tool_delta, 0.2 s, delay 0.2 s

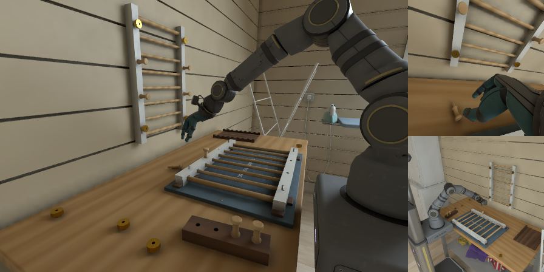R -68 184 707, -38 90 -21, -46 1 89, 16, tips 13 19 104, 13 58 105, 5 36 62. Base. Camera 309, 0 24 97, 100 0 0

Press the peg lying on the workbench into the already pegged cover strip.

R506506516472515549499t500501500i500501500m500500500 B500500500
